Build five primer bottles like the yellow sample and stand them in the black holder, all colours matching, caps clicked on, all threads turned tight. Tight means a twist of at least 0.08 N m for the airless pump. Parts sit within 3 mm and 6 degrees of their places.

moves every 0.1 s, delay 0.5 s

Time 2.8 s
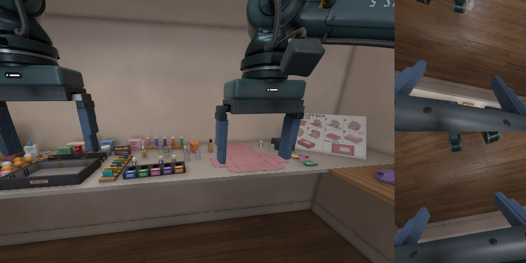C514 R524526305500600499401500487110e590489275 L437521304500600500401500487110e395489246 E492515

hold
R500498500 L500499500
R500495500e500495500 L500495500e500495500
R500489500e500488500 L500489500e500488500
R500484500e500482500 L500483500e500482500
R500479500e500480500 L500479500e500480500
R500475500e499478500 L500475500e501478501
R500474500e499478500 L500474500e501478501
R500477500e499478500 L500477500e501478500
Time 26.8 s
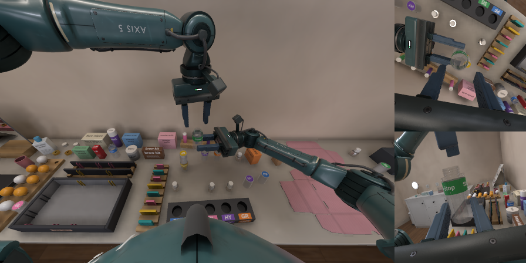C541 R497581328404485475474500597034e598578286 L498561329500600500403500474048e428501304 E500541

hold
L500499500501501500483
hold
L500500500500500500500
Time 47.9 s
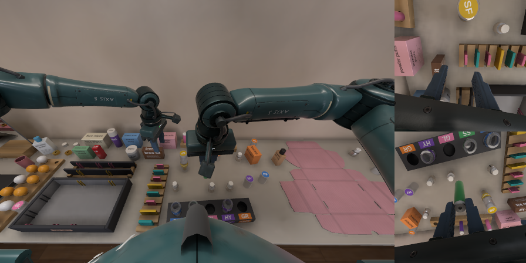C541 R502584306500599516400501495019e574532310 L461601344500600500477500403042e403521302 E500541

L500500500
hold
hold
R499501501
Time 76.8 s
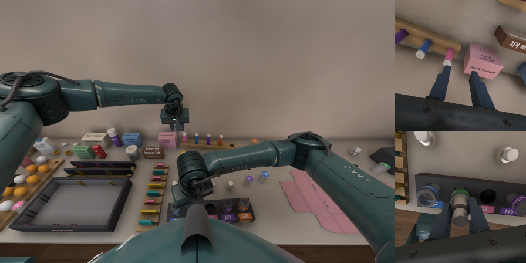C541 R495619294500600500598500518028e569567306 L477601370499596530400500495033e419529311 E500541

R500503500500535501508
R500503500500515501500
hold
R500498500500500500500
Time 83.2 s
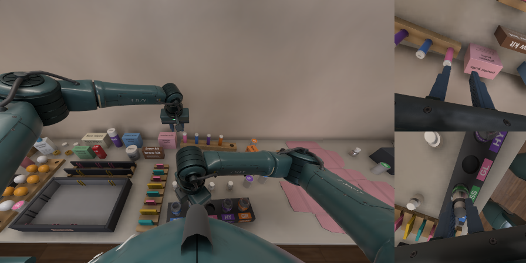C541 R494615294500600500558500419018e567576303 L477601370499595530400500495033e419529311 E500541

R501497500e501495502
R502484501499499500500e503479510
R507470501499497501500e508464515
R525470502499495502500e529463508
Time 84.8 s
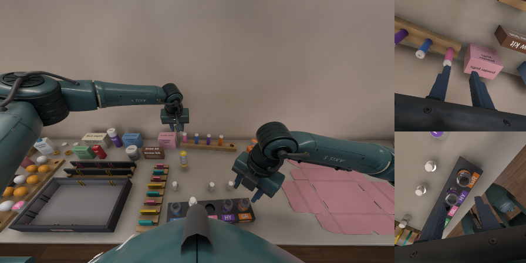C541 R541602296494600494572500431048e616556280 L477601370499596530400500495033e419529311 E500541

R559500494498494501500
R558500493498493501500
R558500493498493501500
R558501493498493501500
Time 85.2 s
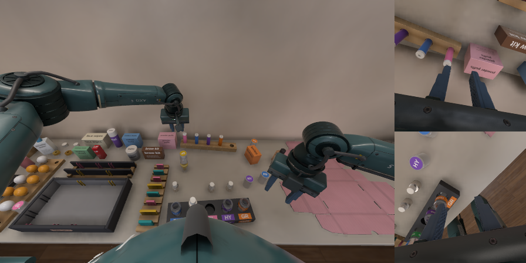C541 R562602294493599491578500437048e627549260 L477601370499596530400500495033e419529311 E500541

R558501493498493501500e498488473
R558500492498493501500e497493479
R558500492498494501500e498495482
R558500492498494500500
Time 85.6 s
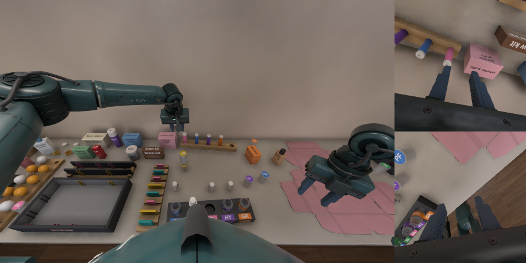C541 R589602291491599487584500445048e632536234 L477601370499596530400500495033e419529311 E500541

R558500492498493500500
R558501491497493500500
R557500491498493500500
R558500491498493500500
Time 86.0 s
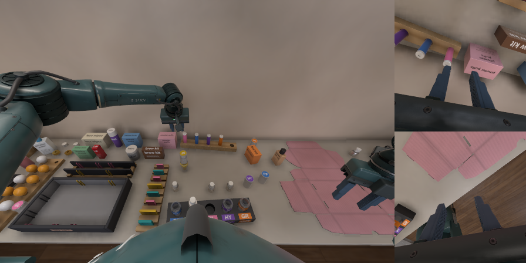C541 R611601288490598483588501452048e631532226 L477601370499596530400500495033e419529311 E500541

R559500491498493500500
R558500491497493500500
R558500491497493500500
R557500491498493500500
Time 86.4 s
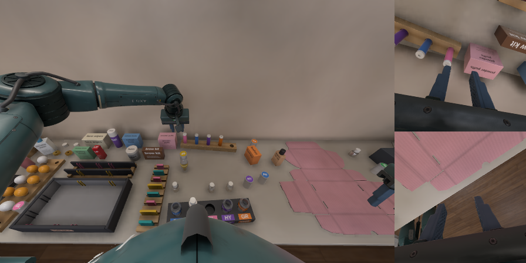C541 R638602283491597479592500462048e631532223 L477602370499596530400500495033e419530311 E500541

R557500492498494500500
R548501493498495500500
R536501495498495500500
R520500497
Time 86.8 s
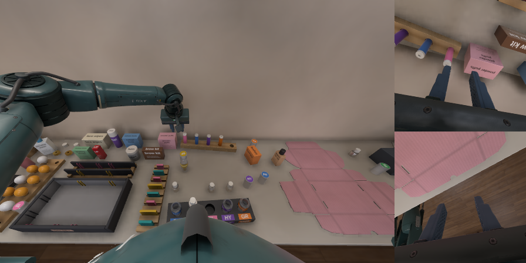C541 R659602279492597475595500469048e631533226 L477602370499596530400500495033e419530311 E500541

R507500500
hold
hold
hold
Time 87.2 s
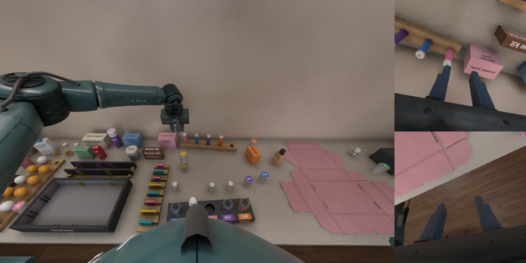C541 R683602275493596472597501478048e632540240 L477602370499596530400500495033e419530311 E500541

hold
B500499500
B501494500
B502487500
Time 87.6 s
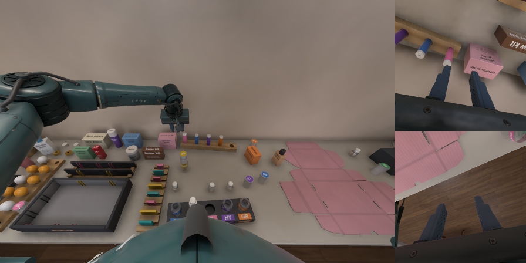C541 R684602275493596471598500479048e632541242 L477602370499596530400500495033e419530311 E500541

B504480500
B505475500
B506470500
B506467500
B507464500
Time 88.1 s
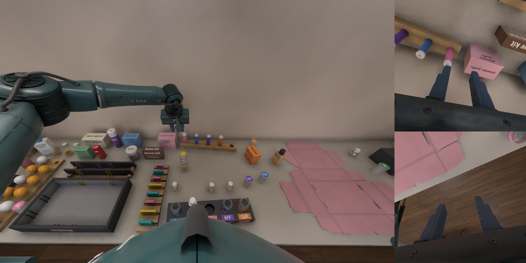C541 R685602275494596471598500479048e633541242 L478602370499596530400500495033e421530311 E500541

B507464500
B506465500
B506468500
B505472500
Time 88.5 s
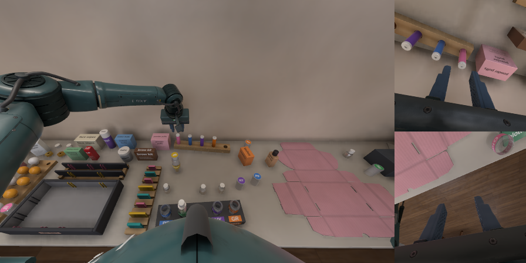C541 R685602275494596471598500479048e634541242 L477602370499596530400500495033e421530311 E500541

B505476500
B503481500
B502488500
B501495500
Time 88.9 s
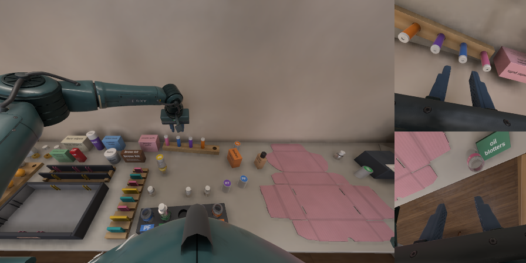C541 R684602275493596471598500479048e633541242 L477602370499596529400500495033e421530311 E500541

hold
hold
hold
hold
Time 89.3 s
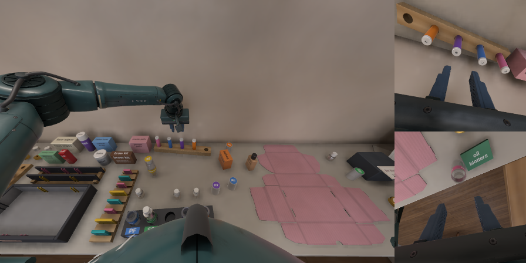C541 R684602275493596471598500479048e632541241 L477602370499596529400500495033e419530311 E500541

hold
hold
R498503500497494500500 L500509503
R496507500495488501500 L500518506
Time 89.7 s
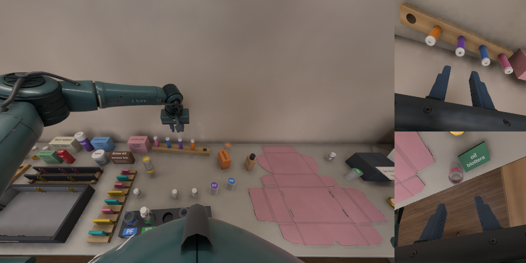C541 R684602275494596471598500479048e632541241 L477602370499596530400500495033e419530311 E500541

R496515500493485501500 L500525505
R499523499493486500500 L500525503
R500529499494489500500 L500517500
R501529499497492500500
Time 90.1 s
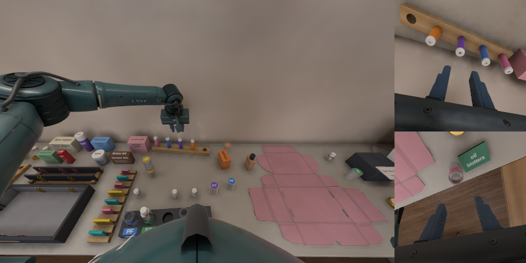C541 R684602275494595470598500482048e632541242 L477603371499595530400500495033e420530311 E500541

R500519500
R500507500500499499500
hold
hold
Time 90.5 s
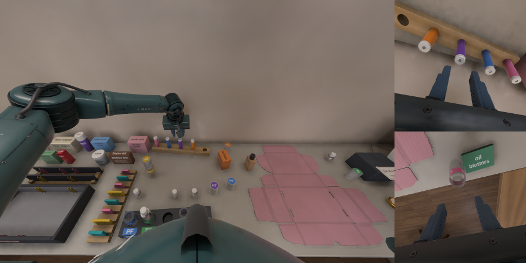C541 R683609274500592461600500499048e632543243 L478612372499596529400500495033e421535312 E500541

L502510500
L503520500
L502521500
L501513501
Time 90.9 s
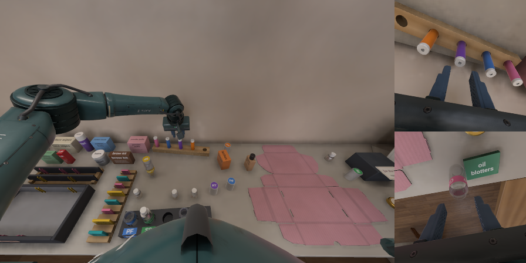C541 R683616274502591459600500505048e631545246 L477612372499596530400500495033e421536312 E500541

L500506500
hold
hold
L500500500500500500483
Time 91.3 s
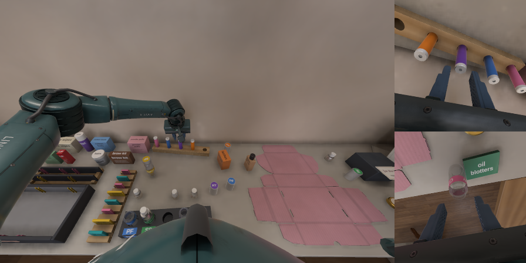C541 R683616274502591459600500505048e631545245 L478618372499596529400500495033e423539312 E500541

hold
hold
hold
L500497500
L500484500
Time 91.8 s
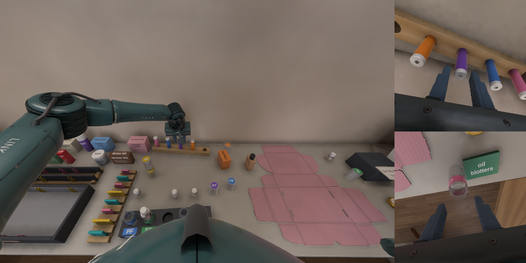C541 R683616274502591459600500505048e631545246 L478620372499596529400500495033e423540312 E500541

L500467500500500500496
L500453500
L501446499500499500500
L501444496500494500500
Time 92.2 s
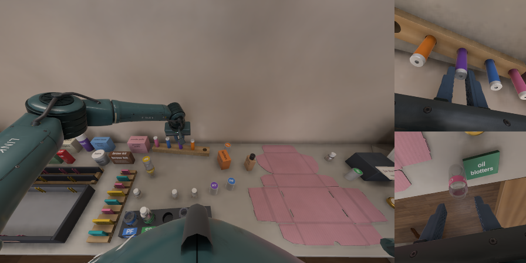C541 R683616274502591459600500505048e631545246 L478620372499596529400500495019e423540312 E500541

L501447489499489500500
L503459473500486500500e495471493
L505472458500485500500e492473491
L506484448500487500500e492480492
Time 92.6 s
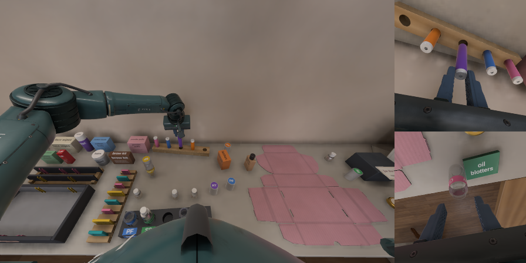C541 R683616274502591459600500505048e631545246 L478608372499595530400500495019e421534312 E500541

L507492445499489500500e493485493
L508497443499489500500e496486494
L509500443499488500500
L509501442500488500500
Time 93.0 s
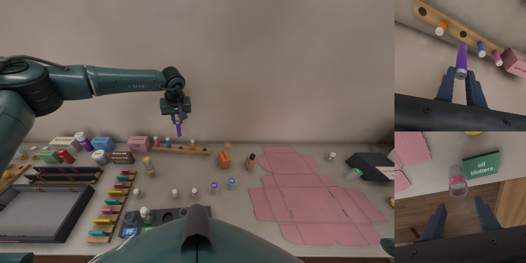C541 R683616274502591459600500505048e631545246 L479587366495596529402500482019e419522309 E500541

L509501442500488500500
L508501442499489499500
L508501443499489499500e515489500
L509503443499489500500e522488501
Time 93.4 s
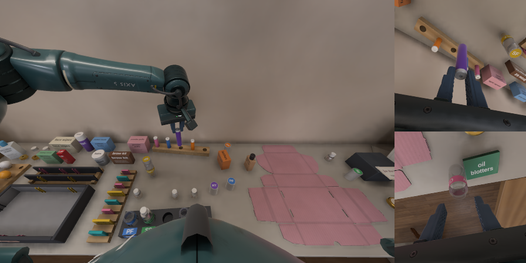C541 R683616274502591459600500505048e631545246 L481582341489595528407500463019e416513306 E500541

L509507443500489500500
L508515446500487500500
L507523452499486500500
L504529469499488500500
